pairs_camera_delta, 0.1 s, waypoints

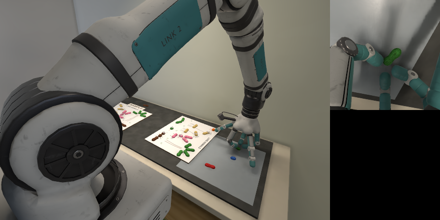R 309 153 703, -8 90 44, 95 -6 30, 21, tips 0 -18 133, 113 -37 129, 11 15 133, -11 15 133, -113 -36 129. Base. Camera 453, 3 -90 -43

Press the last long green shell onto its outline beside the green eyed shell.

position x=+6 y=+12 z=+6 rotation rx=+0.0 ry=+0.2 rz=-0.2 grip=+1 thumb thumb_x=+0 thumb_y=+0 thumb_z=+0 index index_x=+0 index_y=+0 index_z=+1 middle middle_x=+0 middle_y=+1 middle_z=+0 ring ring_x=+0 ring_y=+0 ring_z=+0 little little_x=+0 little_y=+0 little_z=+1 | base forward=+0 left=+0 turn_left=+0.0
